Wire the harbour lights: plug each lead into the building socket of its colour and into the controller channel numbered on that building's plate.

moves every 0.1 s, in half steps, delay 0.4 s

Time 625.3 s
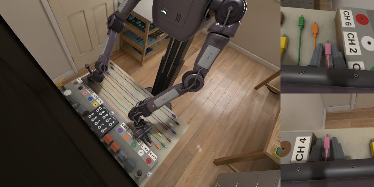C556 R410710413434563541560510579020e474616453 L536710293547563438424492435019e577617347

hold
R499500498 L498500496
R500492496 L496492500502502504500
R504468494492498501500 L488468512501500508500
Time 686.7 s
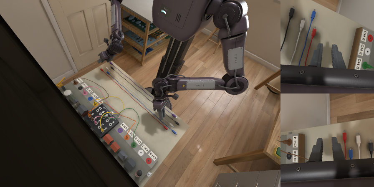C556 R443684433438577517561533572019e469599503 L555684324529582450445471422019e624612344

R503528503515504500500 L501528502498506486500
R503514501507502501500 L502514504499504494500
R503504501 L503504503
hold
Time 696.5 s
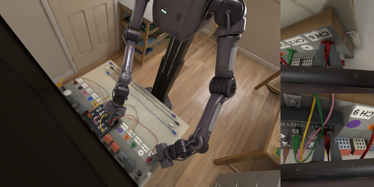C556 R475693317472578444589499455011e500622433 L533699268440579485524500403011e608612337

R506536517513500494500 L517534508504498489500
R504522514508500499500 L511522506504500494500
R501508508504500500500 L506508504501500497500
R501500506504500498500 L504500505
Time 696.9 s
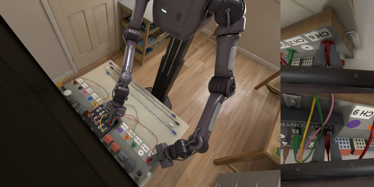C556 R475693317472578444589499455011e500621432 L533699268440579484525499403011e607612337

R500494504500500500500 L502496504500498500500
L502494504
hold
hold
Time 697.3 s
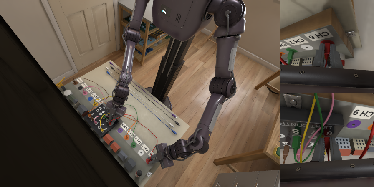C556 R475693317472578444589500455011e500622433 L533699268440579484525500403011e609613338

R502494504500500500510 L502494504500500500510
R502494504500500500508 L502494504500500500508
hold
hold
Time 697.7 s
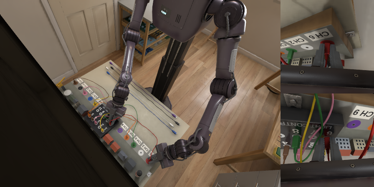C556 R475693317472579445589500455011e500623434 L533699268440579484525500403011e610613339

hold
hold
hold
hold
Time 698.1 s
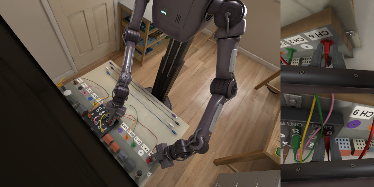C556 R475693317472579445589500455011e500622434 L533699268440579484525500403021e610613338

R498498505 L502498504
R501494506 L503494503
R503486512 L509484505
R508476518 L517470508
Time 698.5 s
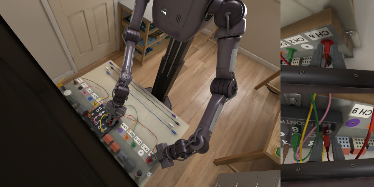C556 R475692317472579445589500455019e500622434 L534699268440579484525500403019e610613339

R511464524e488508527 L522456510498500501500
R510452526500498504500e485508529 L523442512496500500500
R505448531502492510500 L522434514489502496500
R498452540504486518500 L521434517481502491500
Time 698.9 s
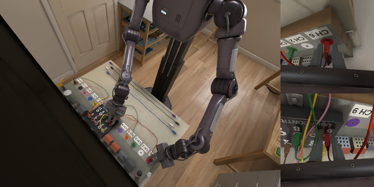C556 R475690318472579445589500455019e500623436 L534697268440579485525500403019e612613339

R491458559506480528500 L523440527471502485500
R486464581512472536500 L526444539462504480500
R480470601517466543500 L530452548457508473500
R478478617520466544500 L535464554456510470500
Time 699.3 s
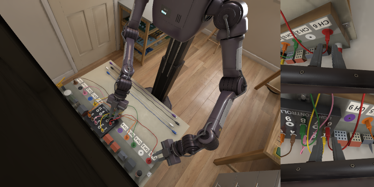C556 R478681323471578445590503457019e497625444 L539686270441579481525496403019e623611342

R477488624525466541500 L537478558459510468500
R477494624532468541500 L539488557464512464500
R476498623535470539500 L541496556468512459500
R476500623540474535500 L541500556473512455500
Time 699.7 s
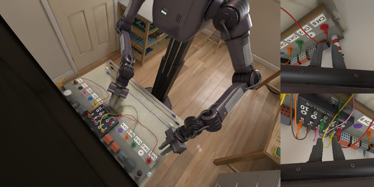C556 R475673340462574444593531478019e484623460 L546674277453580462518466408019e640605348

R475500623546478530500 L539498557479514453500
R475500625553484524500 L539498557484512450500
R477508624556490521500 L541506556492510449500
R478518622556494517500 L541516556498508448500
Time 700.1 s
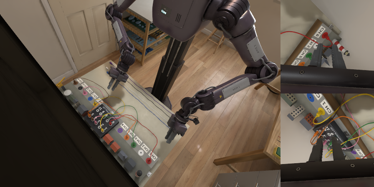C556 R470671368453573450580559511019e467611477 L554671290471577443497440420019e650596350

R478530617558498511500 L540532554501508449500
R479546615561504508500 L539548553505506447500
R483560602562506505500 L534560551508504446500
R488568580560508501500 L525568541510502445500
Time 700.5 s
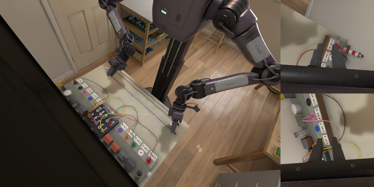C556 R465672395444578472565562544019e458599485 L563671303494576436466438429019e648591342

R492570556557510500500 L517570528511502447500
R496568530555512499500 L510570517511502451500
R499562512549510497500 L504564509509500456500
R502552504539508498500 L502554504507500466500
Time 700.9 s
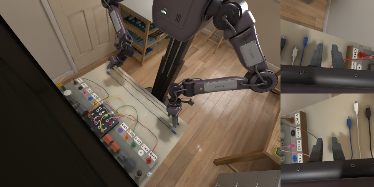C556 R461681420439579509562540568019e463602490 L571681313522575438441460430019e637596337

R503538501524506500500 L502538504505500478500
R503520501511502500500 L502520504504500489500
R501508502 L502508504501500497500
R501502502500500500500 L501502502
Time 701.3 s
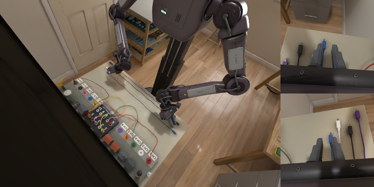C556 R459697428442568545568509573019e474616480 L574696317549566443430490429019e623612343

R501500502
hold
hold
hold
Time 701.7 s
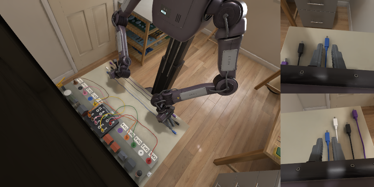C556 R459702428443562554569500572019e479620473 L574702317556561445430500429019e617616346

hold
hold
hold
L503500501
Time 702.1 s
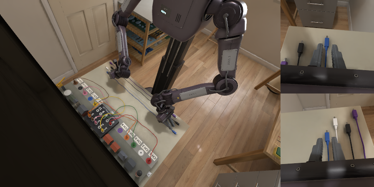C556 R459702428444562555569500572019e479620473 L574702317556562445430500429019e617616346

R500500500
hold
L501500502
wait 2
R499500503 L502500499
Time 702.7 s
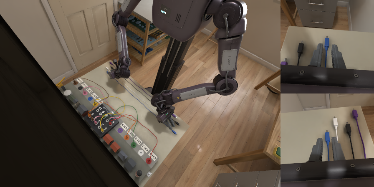C556 R459703427443562555569500572019e479620473 L574702317556562445430500429019e617616346

R496504506 L505502496
R491510513 L513508490
R484516518 L520516486500498500500
R483520521 L523520483
R483522521 L520522482
R487522515 L516522486
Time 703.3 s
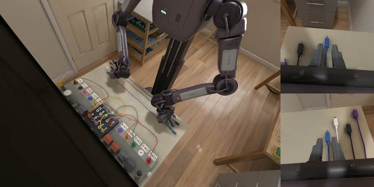C556 R459703428443562555569500572019e479620473 L574703317556562445430500429019e617616346

R493520508 L508520494
R499512503 L504512498
R501506502 L501506502
hold
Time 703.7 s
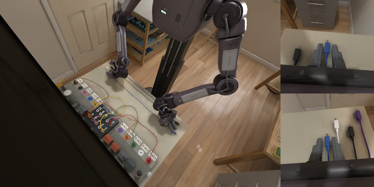C556 R455707432443562555570500572019e479620474 L579707313557561445431500428019e618616346

R501504502500498500481 L501504502500500500481
hold
hold
hold
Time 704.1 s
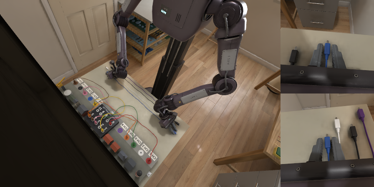C556 R454710432443562555570500572019e480621473 L580710312557561445431500428019e616617346

hold
hold
hold
hold
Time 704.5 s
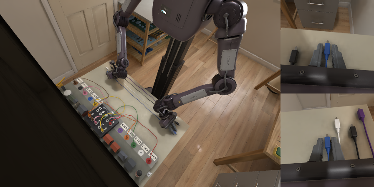C556 R454710432443561555569500572012e480621473 L580710312557561445431500428018e616617346

R501500502 L500498500
R501492502 L499490503
R504468498497502497500 L492468510503500503500
R509444496491504495500 L483446521508498507500
R513426490481504491500 L469424534514496516500
R515412484472506491500 L453410541518496525500
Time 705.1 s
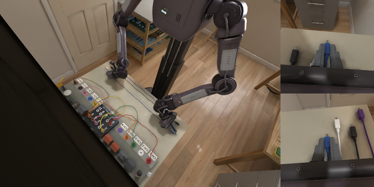C556 R454710432443561554569500572011e480621473 L580710312557561445431500428011e616617346

R509406472460508494500 L434406543518494536500e535506539
R503406457449508499500 L416404538517490543500e517516547
R492412442448510506500 L400410527511486548500
R483422433448510510500 L387420518503484551500
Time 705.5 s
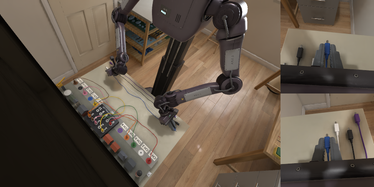C556 R456699431447568550570503571011e477618482 L575699316553569450432500427011e624615348

R477442425445510514500 L378442511495484553500
R475462421446510516500 L376464508490480551500
R475482419447512515500 L374482508487478550500
R475494421447514515500 L374494508485476549500
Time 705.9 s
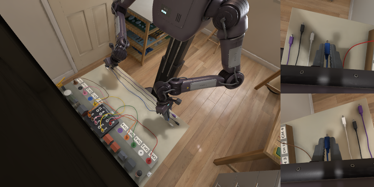C556 R456679422450583526575525561011e475612494 L557679324531587462439488422011e629618357

R475498421446514511500e475494463 L376500508486474548500
R475500421446514507500 L376502508488474547500
R478500422449516499500 L377500509491472548500
R476498423450516492500e541540488 L381500508495470546500
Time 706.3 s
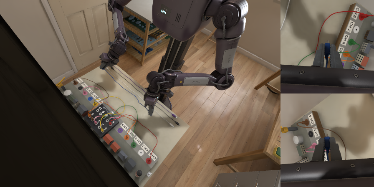C556 R450670404442581497575555538011e470608492 L529669326502591459461463416011e618622356

R478504427453512479500e554546498 L387504503503470545500
R475510430459508468500e566552496 L394506498509470544500
R471522441466504458500 L410514490519474542500
R470536452472502453500 L428522482527478540500
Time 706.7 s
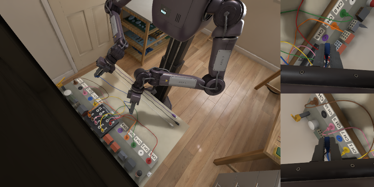C556 R444670386436572473574567504011e468609485 L501670327480583448496447415011e601620347

R479548468478498451500 L454532481534482537500
R489554481482494451500 L476538485537486534500
R496552491486494458500 L491540491534492526500
R501548497490496467500 L501538497526496519500
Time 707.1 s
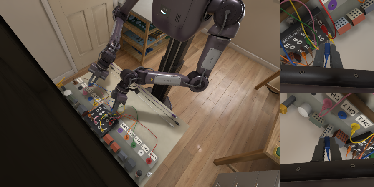C556 R438672370449573455586546479011e481620483 L477671326465578448531457415011e586624355

R503540503495496478500 L505530502517498512500
R503530503498498490500 L505522502509500505500
R503516501 L504512500
R503506501 L504504500
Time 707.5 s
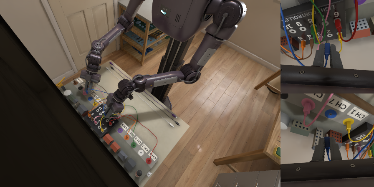C556 R434683364478579442597510477011e488625472 L469678322451579464547490413011e582628371

L503500501
hold
hold
L503498501501500502500
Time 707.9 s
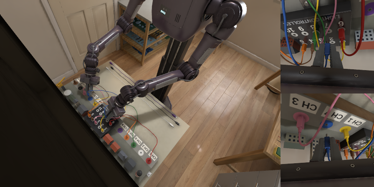C556 R434691364487579440598499478011e488625469 L470684322447579470548500412011e582629374

hold
hold
R504498500
hold
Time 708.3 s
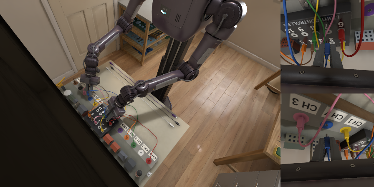C556 R434691364487579440598500478011e488625469 L470684322447579470548499412011e582629374

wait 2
R502500499 L502502499
R502504499 L502506499
R503512501 L503512501
R503518501 L503518501
R503520501 L503522501
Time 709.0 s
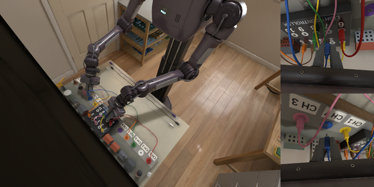C556 R434691364487579440598500478011e488625469 L470684323446579471548500412011e582629375

R503520501 L503520501
R504516500 L504516500
R502510499 L503510501
R503506501 L504508500
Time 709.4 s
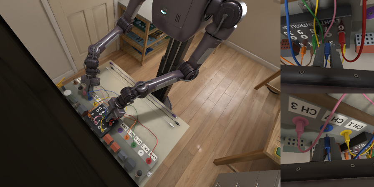C556 R434694364487579440598500478011e488625468 L470687322446579471548500412011e582629374

R503512503 L505512502501500497500
R503522507504500498500 L508522503502500495500
R505532511507500497500 L511532506503500492500
R506540513510500498500 L514540507505500491500
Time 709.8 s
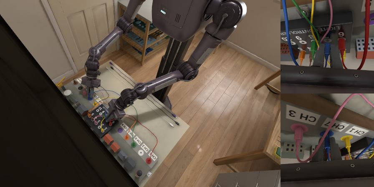C556 R434697364487579440598500478011e488625467 L470690322446579470548500412011e581629374

R507548516512500497500 L518548510506500489500
R506546519514500496500 L520546511508500488500
R507550521 L520550511507500486500
R507552521 L520552511
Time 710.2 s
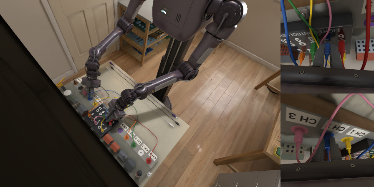C556 R434698364487578439598500478011e487625466 L470692322446579470548500412011e580628374

R507552521515500495500
hold
hold
R506546519514500496500 L519546509507500486500
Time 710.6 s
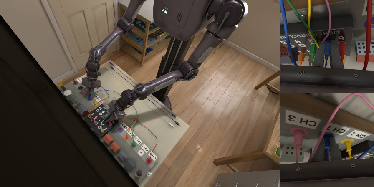C556 R434699364486578439598500479011e487625465 L470692322446579470548500412011e579628373

R507538516511500495500 L517538508506500489500
R505524511507500497500 L511526506505500491500
R505510506504500498500 L508512503502500495500
R503502503502500499500 L505504502501500497500
R503496501 L503498501
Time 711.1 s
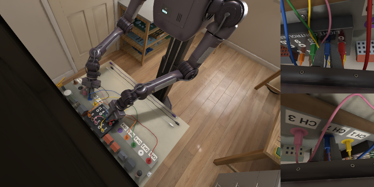C556 R434699364486578439598500479011e487625465 L470692322446579470548500412011e579628373

L503496501499500498500
hold
hold
hold
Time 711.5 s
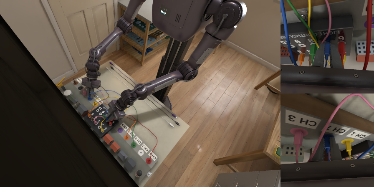C556 R434699364487579440598500479011e487626466 L470692322446579470548500412011e581629374

R503496501498500501510 L503496501501500502510
R503496501498500501508 L503496501501500502508
hold
hold
hold
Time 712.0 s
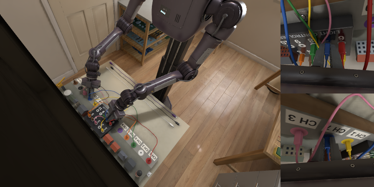C556 R434699364487579440598500479011e487625466 L470692322447579470548500412011e581629374

hold
R503500501
R503496503 L504498500
R503490507 L508492503
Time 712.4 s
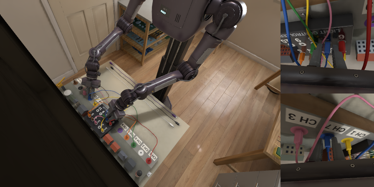C556 R434699364487578439598500479019e488625467 L470692322446579470548500412020e581629374

R506478513 L515480509
R507466521 L520468511
R507450525503500501500 L525458511497502497500
R508438527505500506500 L527450512493504494500
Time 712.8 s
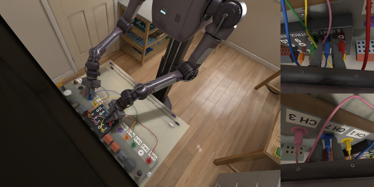C556 R434699364487579440598500479019e488625467 L470692322446579470548500412019e581629374

R508434532510498517500 L538450507484506490500
R514438540518496525500 L554456504475512483500
R519442557526492534500 L578460502465520476500
R524450573531488543500 L601466505460524470500
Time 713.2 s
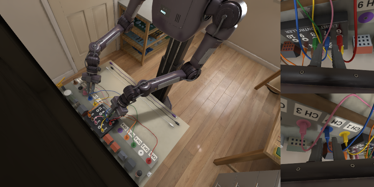C556 R435689369486579440598501479019e489625472 L474684325447579470547498412019e586630376

R527460584533482544500 L617474506460528465500
R529472588536480541500 L623482506465530461500
R528484591538476540500 L625492505468530458500
R528496591540474535500 L622498504470530454500
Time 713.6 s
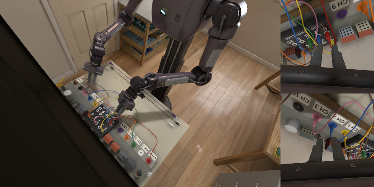C556 R438676380470583452595526485019e489623485 L488674326455579458535472410019e599629368

R525500590542474529500 L624500503478530451500
R525502590545474526500 L622502504483528448500
R526510582544478520500 L612510504489522450500
R524520573541482512500 L599516501493516455500
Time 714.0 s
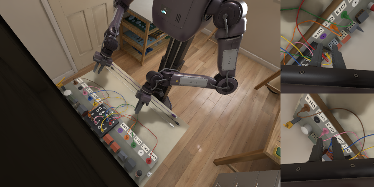C556 R444671400451581469582555513019e480609504 L515671328467578446501443418019e618617347

R524530573542486510500 L596526505496514453500
R527546580549490506500 L605544505498512446500
R526560578556492503500 L606560507500508441500
R528570566559498500500 L588566506501504440500
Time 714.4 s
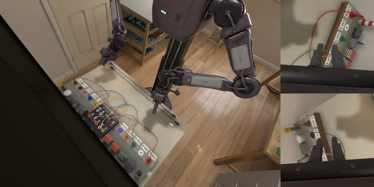C556 R449672418441579485567558546019e466592507 L541673328486580442464441427019e625601332

R520570548558506498500 L564568506503500439500
R512570527556512499500 L537568503504496441500
R508564512552514498500 L514564502502494446500
R503552503539512498500 L503552501501494458500
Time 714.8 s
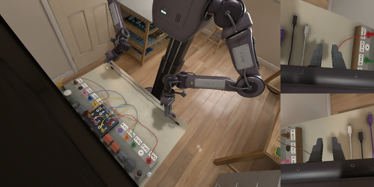C556 R454683435438577511560538570019e461592501 L563683329515579441437462432019e628598332

R503538501525510497500 L498538501500494471500
R503520501513506499500 L502522504501496487500
R503508503504502500500 L503508503500500496500
hold
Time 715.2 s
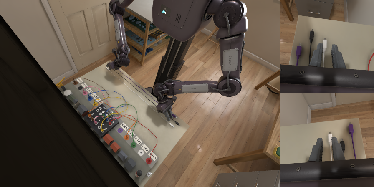C556 R456698440441566547567507574019e472611490 L570698330549567444429493430019e618613341

hold
hold
R500500500
hold
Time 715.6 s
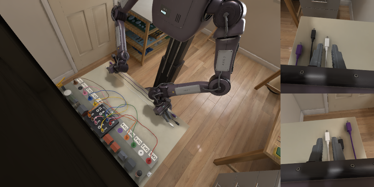C556 R456702440444562555570500572019e477617484 L570702330557561445430501428019e611618346

hold
R501500502
hold
L501500502
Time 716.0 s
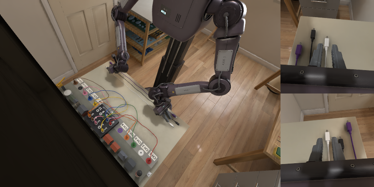C556 R456702440444562555570500572019e477617484 L570702330557561445430500428019e611618346

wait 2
R499502503 L504500498
R496504506 L507504497
R490510511 L515510489
R486516517500498500500 L519516485
R482520519 L521522484
